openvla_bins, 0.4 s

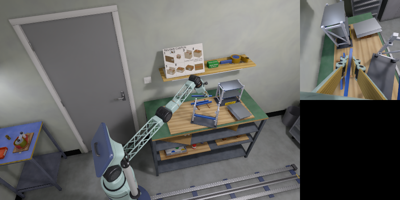R 627 -52 2096, 57 44 70, -1 85 -53, 11. Base. Camera 1678, -8 -73 -68

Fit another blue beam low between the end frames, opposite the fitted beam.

148 179 110 116 158 157 1 128 128 128
